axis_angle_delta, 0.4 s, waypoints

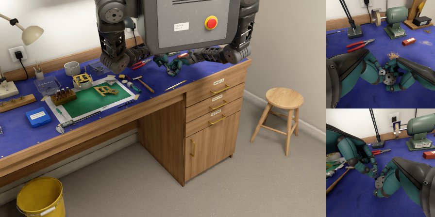R 530 -109 17, -17 69 -70, 97 24 0, 29, tips 15 16 125, 15 77 125, 6 44 75, -10 40 66. L 534 -91 60, -5 -49 -87, -94 -28 21, 5, tips 16 -33 124, 17 -62 125, 6 -45 62, -10 -43 55. Base. Camera -977 360 857, 79 -22 -57, -28 -96 -3

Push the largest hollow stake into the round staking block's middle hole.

right position: 0.0 0.0 0.0; gripper: 3.9; thumb: 0.0 -0.7 -0.1; index: 0.0 0.7 0.0; middle: 0.0 0.0 0.0; ring: 0.0 0.0 0.0
left rotation: -0.15 -0.97 0.19 0.1; gripper: 0.0; thumb: 0.3 -2.7 -1.1; index: 0.4 2.7 -1.2; middle: 0.0 0.0 0.0; ring: 0.0 0.0 0.0
base: 0.0 0.0 0.0
